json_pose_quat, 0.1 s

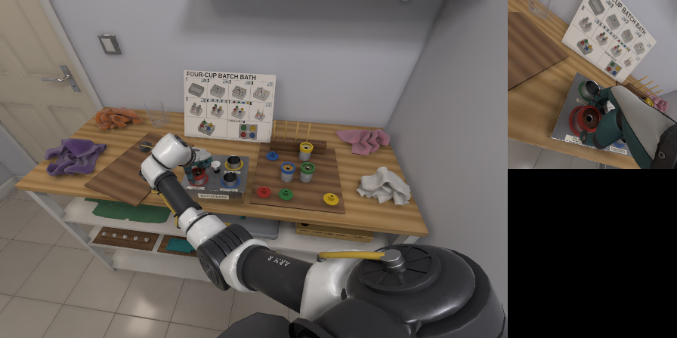R 629 -238 111, 1 -1 -100, 61 -79 1, 53, tips 15 13 124, 24 81 126, 6 81 125, -10 42 56, -22 42 51. Base. Head -37 45. Camera 58 -52 695, 57 -43 -70, -60 -80 0
{"arm": {"position": [0.629, -0.238, 0.111], "rotation": [0.004, 0.947, 0.320, 0.002], "gripper": 0.053, "thumb": [0.015, 0.013, 0.124], "index": [0.024, 0.081, 0.126], "middle": [0.006, 0.081, 0.125], "ring": [-0.010, 0.042, 0.056], "little": [-0.022, 0.042, 0.051]}, "base": [0.000, 0.000, 0.000], "head": [-0.648, 0.779]}

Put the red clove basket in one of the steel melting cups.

{"arm": {"gripper": 0.068, "thumb": [0.015, 0.005, 0.124], "index": [0.024, 0.089, 0.126], "middle": [0.006, 0.088, 0.125], "ring": [-0.010, 0.040, 0.061], "little": [-0.021, 0.039, 0.055]}}
